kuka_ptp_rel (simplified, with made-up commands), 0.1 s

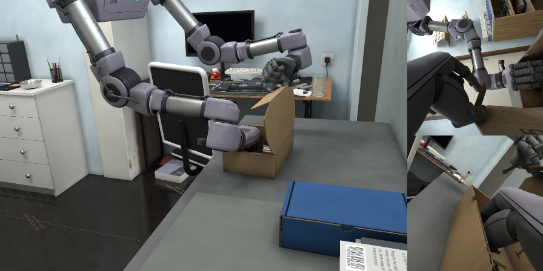R joints 17 -7 69 60 -82 -91, 470 -5 861, 4 49 -87, 7 87 49, 0, tips 15 42 124, 21 55 127, 5 50 125, -11 51 122, -29 52 109. L joints 31 9 71 92 -108 -143, 534 94 1041, 34 -85 -40, 84 47 -26, 12, tips 16 -28 124, 22 -67 125, 5 -43 71, -11 -40 63, -27 -38 57. Torso joints 667. Base. Camera 799 -972 1297, -41 84 -34, 90 42 -5

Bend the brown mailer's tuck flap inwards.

L: GRIP(16.8)
